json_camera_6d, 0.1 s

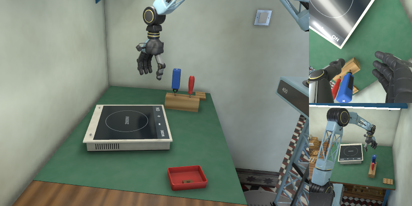R -14 -160 1125, -5 89 45, -63 -37 68, 81, tips 0 -57 176, 30 49 178, 0 47 178, -30 49 178. Base. Camera 557, 4 -90 -43
{"arm": {"position": [-0.014, -0.160, 1.125], "rotation": [-0.773, 0.250, -0.583, -0.632, -0.373, 0.679], "gripper": 0.081, "thumb": [0.000, -0.057, 0.176], "index": [0.030, 0.049, 0.178], "middle": [0.000, 0.047, 0.178], "ring": [-0.030, 0.049, 0.178]}, "base": [0.000, 0.000, 0.000]}

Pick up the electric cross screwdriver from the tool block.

{"arm": {"position": [0.025, -0.185, 1.139], "rotation": [-0.938, 0.128, -0.324, -0.347, -0.424, 0.836], "gripper": 0.072, "thumb": [0.000, -0.052, 0.176], "index": [0.030, 0.046, 0.178], "middle": [0.000, 0.045, 0.178], "ring": [-0.030, 0.046, 0.178]}, "base": [0.000, 0.000, 0.000]}
